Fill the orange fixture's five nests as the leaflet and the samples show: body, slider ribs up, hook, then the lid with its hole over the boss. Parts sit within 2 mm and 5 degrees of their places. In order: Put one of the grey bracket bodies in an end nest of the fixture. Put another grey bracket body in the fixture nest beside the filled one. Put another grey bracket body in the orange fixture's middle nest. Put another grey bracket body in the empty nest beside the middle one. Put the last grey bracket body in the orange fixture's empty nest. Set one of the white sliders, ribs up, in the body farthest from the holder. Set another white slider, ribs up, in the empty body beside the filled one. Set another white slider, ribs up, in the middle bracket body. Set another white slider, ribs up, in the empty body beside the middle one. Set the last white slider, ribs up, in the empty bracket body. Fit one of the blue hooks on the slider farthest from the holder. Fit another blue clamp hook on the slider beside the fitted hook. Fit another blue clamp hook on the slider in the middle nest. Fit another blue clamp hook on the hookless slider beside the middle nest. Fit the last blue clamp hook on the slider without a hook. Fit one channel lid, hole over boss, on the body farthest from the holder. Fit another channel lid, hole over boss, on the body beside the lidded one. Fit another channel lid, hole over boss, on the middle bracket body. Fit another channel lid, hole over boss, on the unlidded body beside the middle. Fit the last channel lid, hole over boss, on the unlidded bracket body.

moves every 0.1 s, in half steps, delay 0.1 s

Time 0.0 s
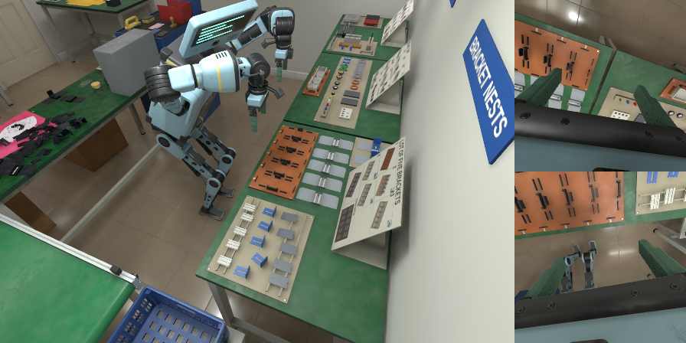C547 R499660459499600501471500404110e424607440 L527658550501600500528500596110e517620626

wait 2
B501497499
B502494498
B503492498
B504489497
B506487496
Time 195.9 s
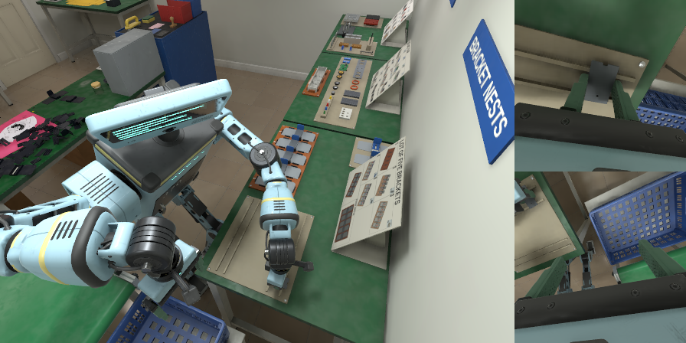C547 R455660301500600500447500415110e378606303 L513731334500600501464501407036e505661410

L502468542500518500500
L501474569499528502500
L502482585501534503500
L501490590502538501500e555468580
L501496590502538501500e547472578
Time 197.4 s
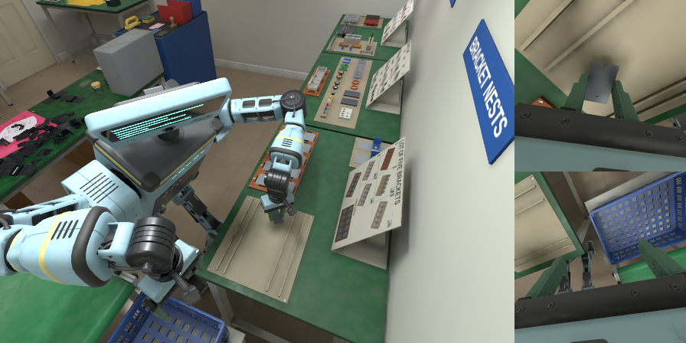C547 R455660301500600500447500415110e378606303 L515723396501600500403501474036e533646471

L502498585500536500500
L502498585500538500500
L502500585502538501500e485498585
L502500585502536501500
L500500584500536500500
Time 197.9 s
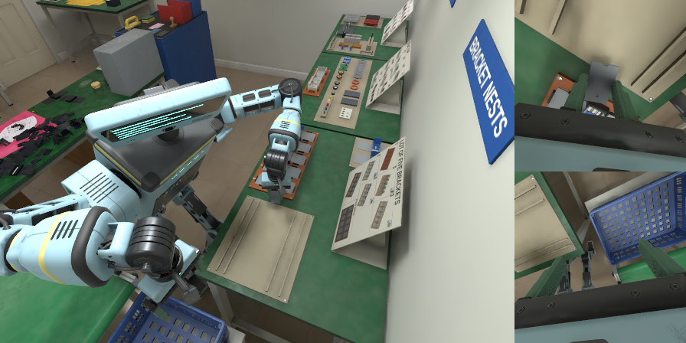C547 R455660301500600500447500415110e378605303 L516723420502600500400502509036e530647496

L501502582500536500500
L502506576500534500500
L501514557500526500500
L500516534503516499500
L500512513
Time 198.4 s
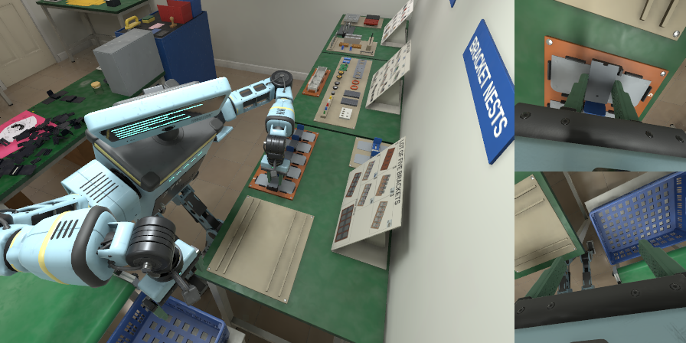C547 R455660301500600500447500415110e378606303 L516724438502600500406502535036e523651514

L500504504
L500500500
hold
hold
L501504503
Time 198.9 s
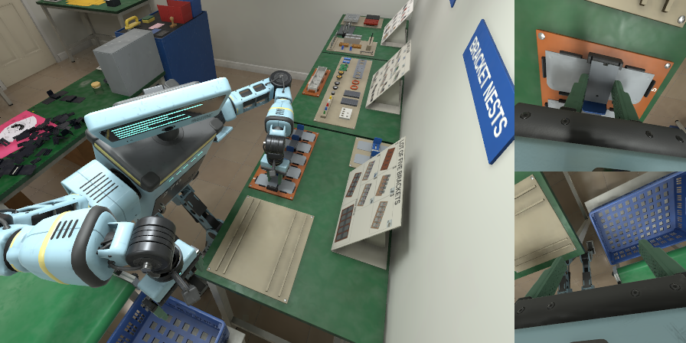C547 R455660301500600500447500415110e378605303 L516726440502600501407502538036e522652515

L502508505498500499500
L503510504
L501510503
L500508500
L500504500
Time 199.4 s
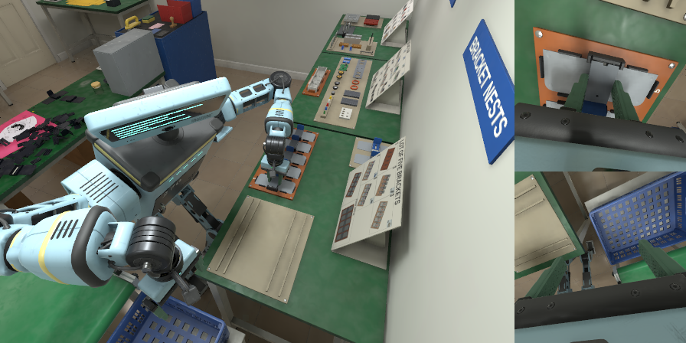C547 R455660301500600500447500415110e378605303 L517728441503600501408502538036e522653516

hold
hold
L500500500500500500510
L500500500500500500509
hold
hold
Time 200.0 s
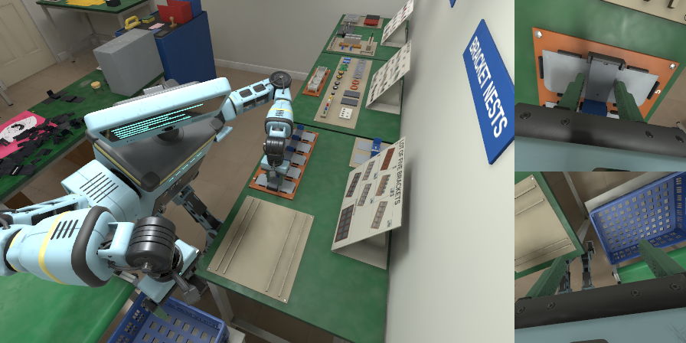C547 R455660301500600500447500415110e378605303 L517728441503600501407502538045e522653516

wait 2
Re499510502 L500486500e497504505
L500468500
L500444500
L501426498500500500525
L502420501
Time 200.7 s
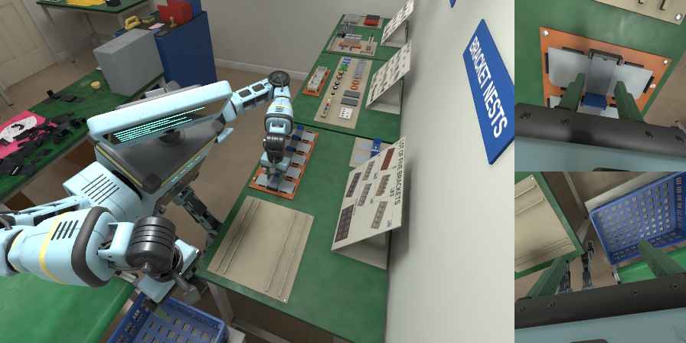C547 R455660301500600500447500415110e378607303 L517721441503600500407502538045e520652517

L502418501
L503416499e492466502
L501420498
L500436500
L500460500e502500496
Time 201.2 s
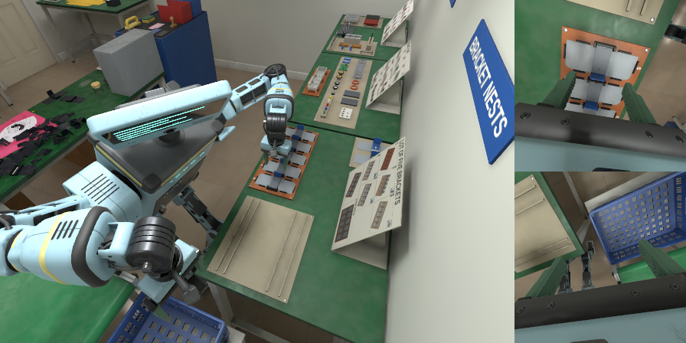C547 R455660301500600500447500415110e378607303 L517699441503600500407502538070e518645519

L502482501
L502496501
hold
hold
hold
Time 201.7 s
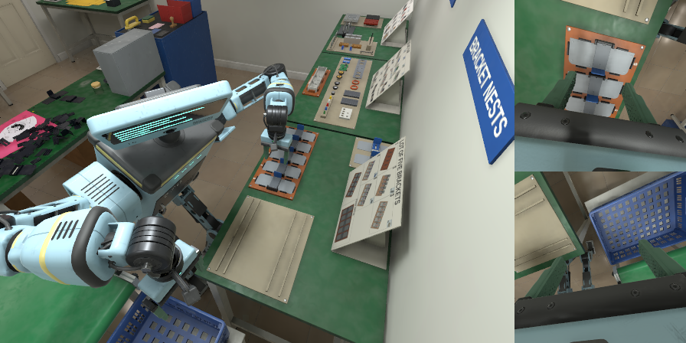C547 R455660301500600500447500415110e378607303 L517693441502600500407502538070e518645519

hold
hold
hold
hold
hold
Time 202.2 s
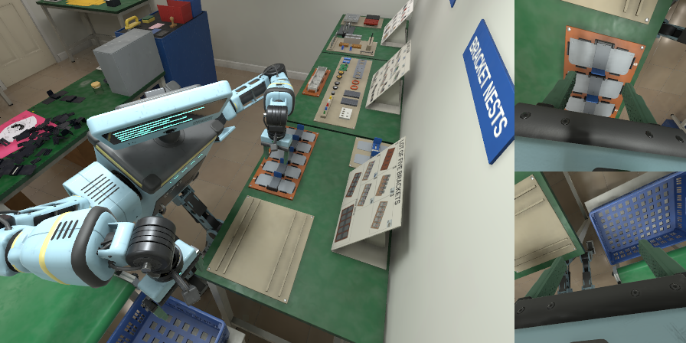C547 R455660301500600500447500415110e378607303 L517693441502600500407502538070e518645519

done
